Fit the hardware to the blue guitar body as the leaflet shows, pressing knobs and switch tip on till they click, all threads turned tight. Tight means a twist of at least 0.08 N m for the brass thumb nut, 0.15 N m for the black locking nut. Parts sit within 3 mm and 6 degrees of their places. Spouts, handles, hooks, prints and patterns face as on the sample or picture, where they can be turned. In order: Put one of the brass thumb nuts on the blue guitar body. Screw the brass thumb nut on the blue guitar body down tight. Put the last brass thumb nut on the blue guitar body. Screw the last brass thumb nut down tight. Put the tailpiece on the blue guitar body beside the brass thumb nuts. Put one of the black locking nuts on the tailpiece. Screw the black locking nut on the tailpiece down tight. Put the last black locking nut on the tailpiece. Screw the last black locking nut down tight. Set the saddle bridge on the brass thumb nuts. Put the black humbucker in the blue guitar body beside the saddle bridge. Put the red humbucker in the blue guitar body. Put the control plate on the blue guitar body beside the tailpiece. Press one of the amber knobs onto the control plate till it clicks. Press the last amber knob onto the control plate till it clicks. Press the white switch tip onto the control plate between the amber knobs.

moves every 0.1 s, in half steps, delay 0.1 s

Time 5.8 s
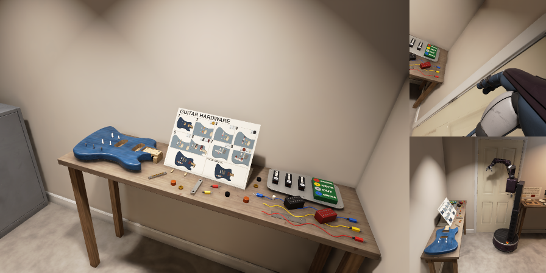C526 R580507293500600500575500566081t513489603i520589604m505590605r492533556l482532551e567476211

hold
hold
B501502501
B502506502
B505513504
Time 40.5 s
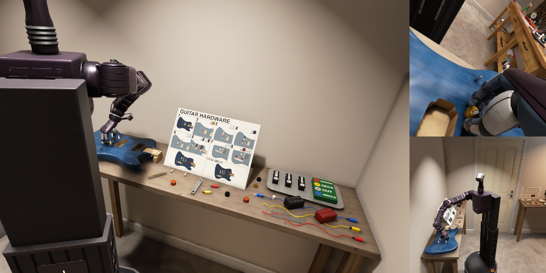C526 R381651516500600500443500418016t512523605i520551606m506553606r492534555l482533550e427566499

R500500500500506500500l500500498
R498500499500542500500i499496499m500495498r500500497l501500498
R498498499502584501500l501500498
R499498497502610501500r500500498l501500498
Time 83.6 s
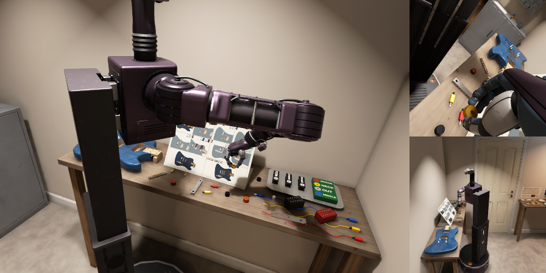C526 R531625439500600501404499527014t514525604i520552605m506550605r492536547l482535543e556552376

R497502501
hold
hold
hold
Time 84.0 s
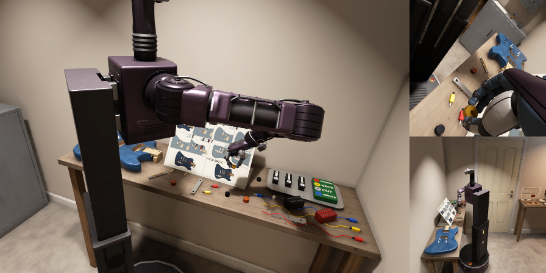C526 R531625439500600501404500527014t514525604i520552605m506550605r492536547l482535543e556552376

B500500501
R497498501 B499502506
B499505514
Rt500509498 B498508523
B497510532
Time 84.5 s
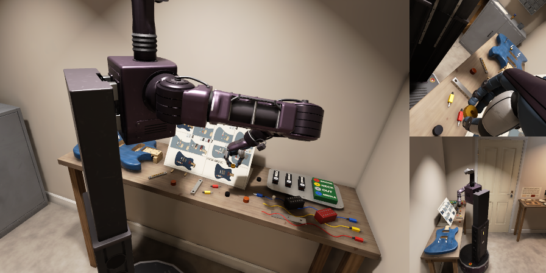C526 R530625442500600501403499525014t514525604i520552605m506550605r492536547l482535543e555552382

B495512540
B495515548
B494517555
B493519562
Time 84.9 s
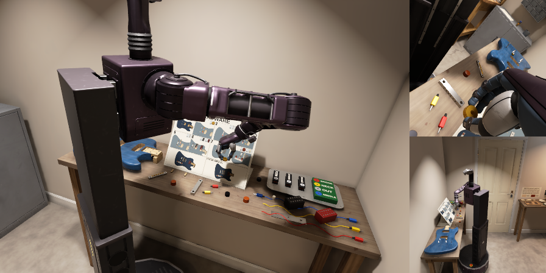C526 R522625453500600501401499515014t513525604i520552605m506550605r492536547l482535543e554552395

B492521567
B492523574
B491524578
B491525581
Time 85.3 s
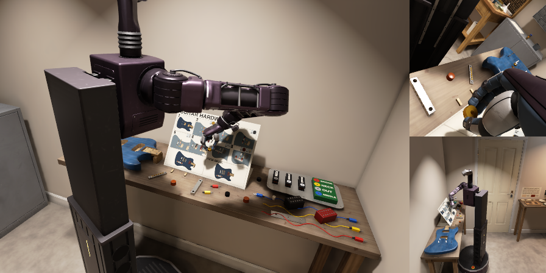C526 R502625476499600500400499493014t513525604i520552605m506550605r492536547l482535543e545552430

R496500498501500498500 B491526583
Re499494502 B490526586
B489526587
R496498498 B490527587
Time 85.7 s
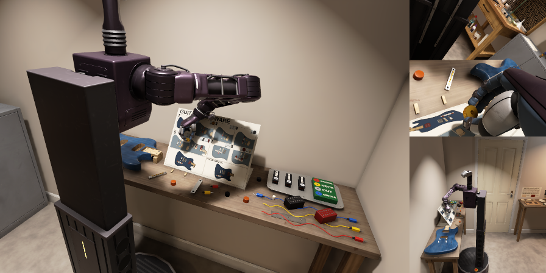C526 R479625493500600501404500472014t513525604i520552605m506550605r492536547l482535543e532552453

B490527585
B490526584
B490525582
B491524580
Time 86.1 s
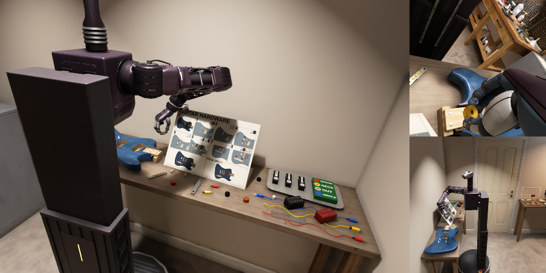C526 R443625507500600501415500447014t513525604i520552605m506550605r492536547l482535543e503551486

B492523576
B492521570
B493520563
Rm499497499 B494518557
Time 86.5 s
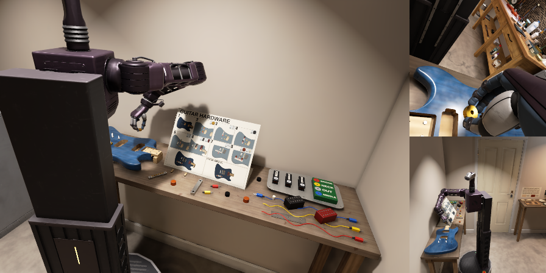C526 R418625511500600501427500432014t513525604i520552605m506550605r492536547l482535543e484551499

B495516550
B495513543
B496511534
B498508525
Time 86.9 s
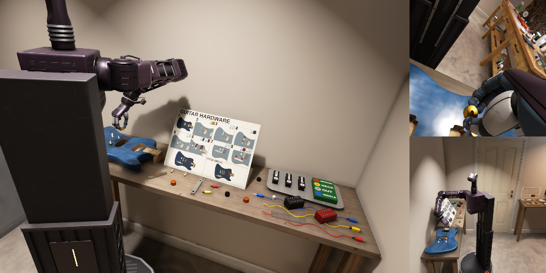C526 R397625510500600501438500422014t513525604i520552605m505551605r492536547l482535543e464551509

B499505517
B499502509
hold
hold
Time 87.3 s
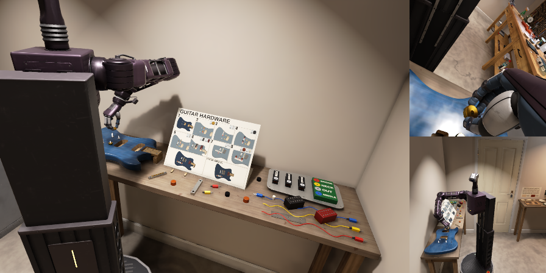C526 R390625509500600501442500418014t513525604i520552605m505551605r492536547l482535543e457551512

hold
hold
hold
hold
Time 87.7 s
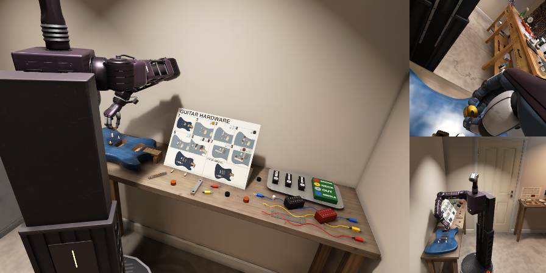C526 R390625509500600501442500418014t513525604i520552605m505551605r492536547l482535543e457551512

hold
R493498527
R486498559498500499500
R481500585
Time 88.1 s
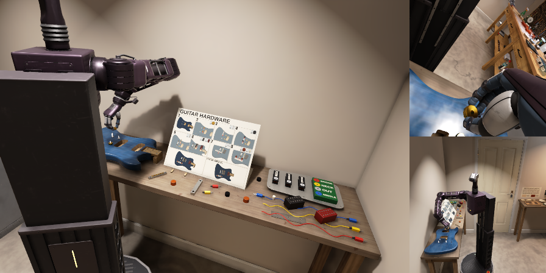C526 R390625511500600501442500418014t513525604i520552605m505551605r492536547l482535543e456552512

R478504593e448514515
R480520587e437520517
R483538571
R491556542
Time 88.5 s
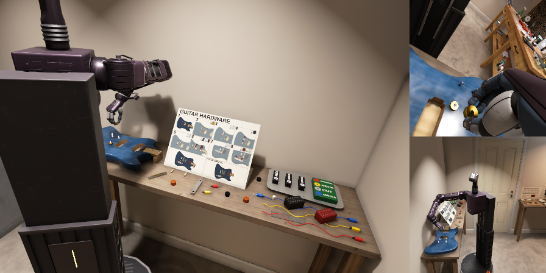C526 R387627528500600499442499418014t513525604i520552605m505551605r492536547l482535543e446555515

R496560516
R500544500503500499500
hold
hold
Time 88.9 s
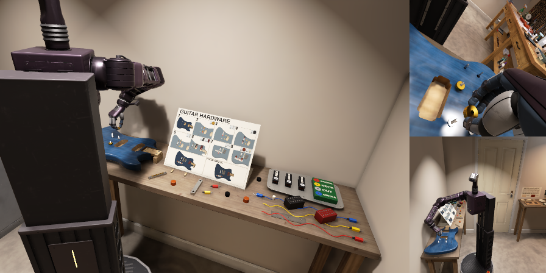C526 R386637534500600500442500418014t513525604i520552605m505551605r492536547l482535543e439563515

hold
hold
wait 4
R497514497
R495530496
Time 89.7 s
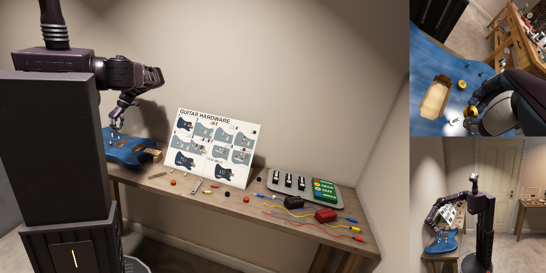C526 R386637534500600500442500418014t513525604i520552605m505551605r492536547l482535543e439563515

R495536496
R496530498
R499520497
R499514497
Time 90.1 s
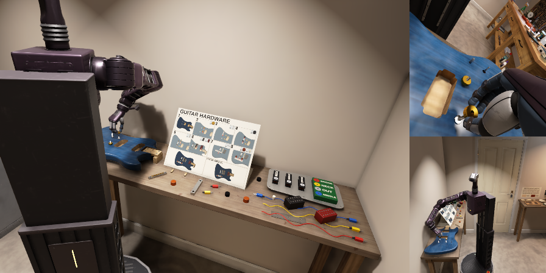C526 R385643534500600500442500418014t513525604i520552605m505551605r492536547l482535543e437567514

R498508499
R498508499
R498506499
R499506497
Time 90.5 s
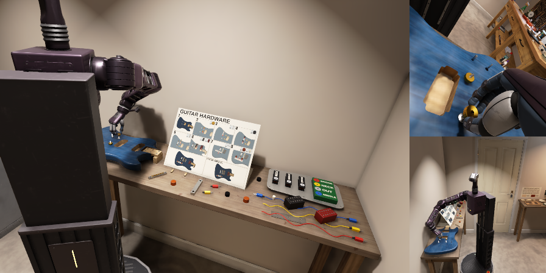C526 R385646534500600500442500418014t513525604i520552605m505551605r492536547l482535543e435569514

R499504497
hold
hold
hold
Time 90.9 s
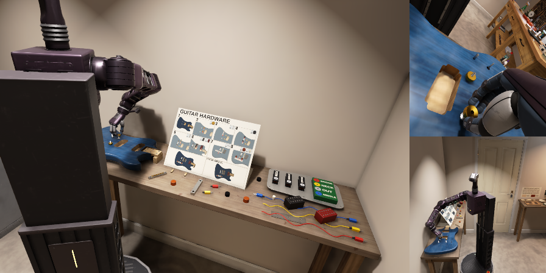C526 R385647534500600500442500418014t513525604i520552605m505551605r492536547l482535543e435570514

Rt501512496i499494498m501496499
Re506510496
Rt501513496i498493498e510520491
Re512524488
R499500497m499495498e507524490
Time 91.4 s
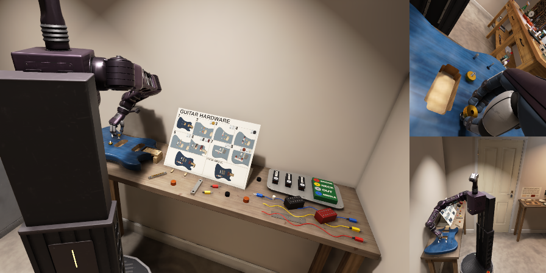C526 R385647534500600500442500418013t513526604i520552605m506551606r492536547l482535543e437573513

R499506497
R499512497
R497514497
R497512497502516501500
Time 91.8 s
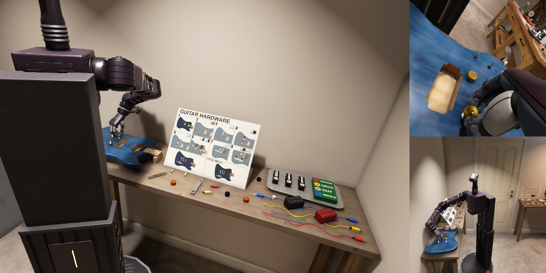C526 R386649534500600500442500418013t513526604i519552605m505551606r492536547l482535543e436576512

R499508497502556501500
R501502498500594500500
R501500498500614500500
R500500500500610500500
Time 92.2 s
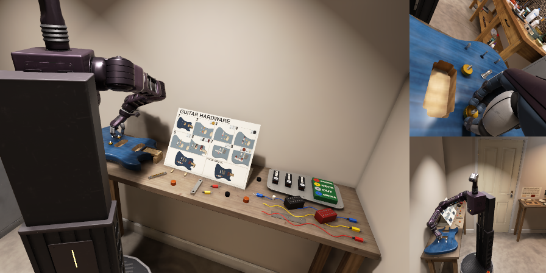C526 R385650534500600501419501441013t512526604i519552605m505550605r492536547l482535543e445576509

R498500499501592503500
R498500499501576503500
R499500497500566500500
R499500497500564500500
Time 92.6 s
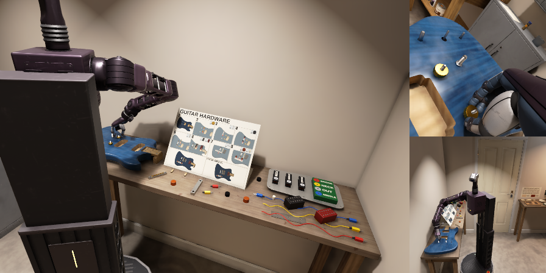C526 R386650534500600501400500507013t512526604i519552605m505551605r492536547l482535543e458572506

R497500497499562502500
R497500497499562502500t503512496m500495498
R499500497499564502500
R499500497500580500500
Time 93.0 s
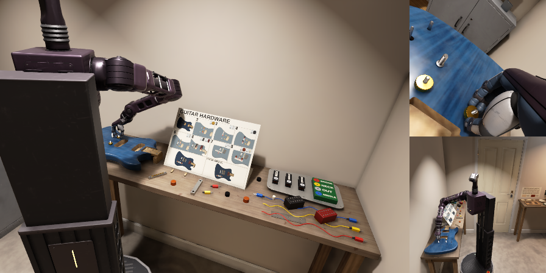C526 R386650534500600500411500546013t511525604i519552605m505551605r492536547l482535543e462577502

R499500497501600498500
R498500499501616498500
R500498500502616501500t504513497e452570471
R501498498502588501500
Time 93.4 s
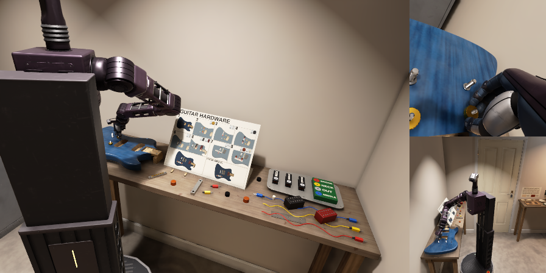C526 R386650534500600500450500587013t512525604i519552605m505551605r492536547l482535543e460589495

R499500497500558500500
R498500499500536500500e472512504
R494500498498530499500e475482528
R489498495498528499500e466432570
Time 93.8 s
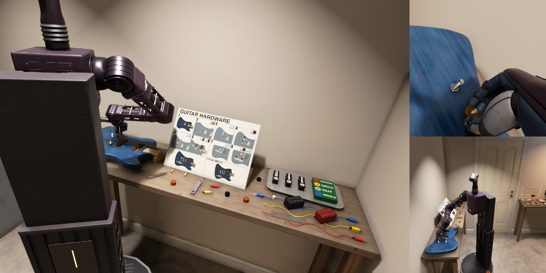C526 R386650534499600500493500600013t512526604i519552605m505551605r492536547l482535543e453596493

R495500496498530499500e455396592
R499500497499530497500e447394584
R501500498499532497500t506512496i500493498m500492497e439414561
R497500497497552497500e401406558
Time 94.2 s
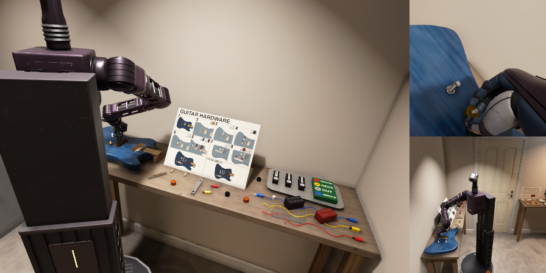C526 R386650534498600501512500599013t511526604i519552605m505552606r492536547l482535543e446580507

R499500497496580498500e370402549
R500498500499604497500e361416530
R498498499499614497500t503510497m499494498e375450508
R498498499499590497500t501506499i499496499m500498499e418472498
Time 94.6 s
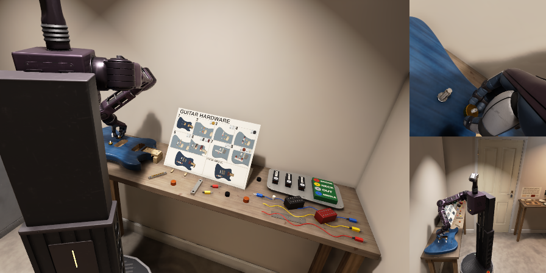C526 R386650534498600500556501583013t514526604i520553605m506550605r492536547l482535543e425564516

R498498499499548497500t499501500i500501500m500501500
Rt500498500i500503500m500503500
Rt500497500i500505500m500505500
Rt501495500i500506500m500508500r500500501l500500501
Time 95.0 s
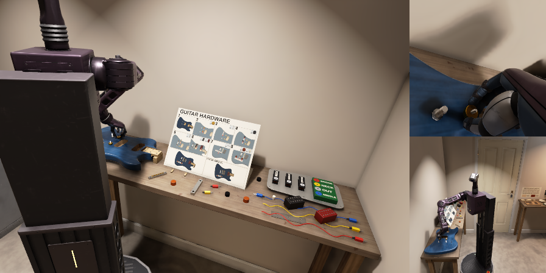C526 R386650534500600500585500553017t513524605i520554605m505553605r492536547l482535543e414560516

Rt500494500m500506500r500499503l501498503
Rt500497500i500502500r500497504l500498504
Rr500499505l500499502
R498498499500472500500t500501500l500500501
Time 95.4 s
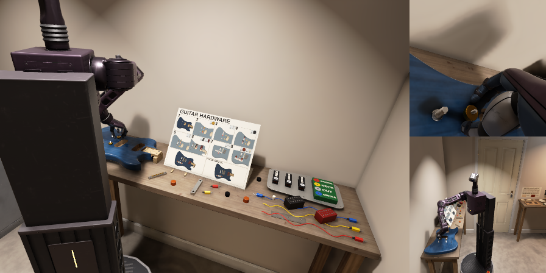C526 R386650534500600500585500553028t513519605i520559606m505559605r492534550l482533546e414560516

R498500499500428500500r500500503l500500501
R501500498500392500500e561490509
R500500496500380500500r500500502l500500501e586500506
R500500496500380500500l500500501e607510500
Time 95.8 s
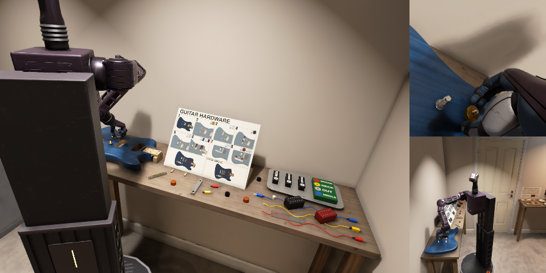C526 R386650534500600500557500582027t513519605i520559606m505559605r492534554l482533547e419558517

R499500497500378500500l501500501e622520489
R499500497502380501500r500500501l500500501e629524478
R498500499502378501500l500500501e607506478
R498498499501378503500l500500501
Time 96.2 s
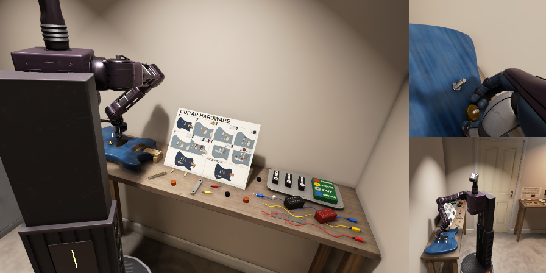C526 R386650534500600500469500595027t513520605i520559606m505559605r492534555l482533548e446561514

R497498501502378501500
R498500499500378500500l501500501
R500500500500380500500
R500498500500378500500
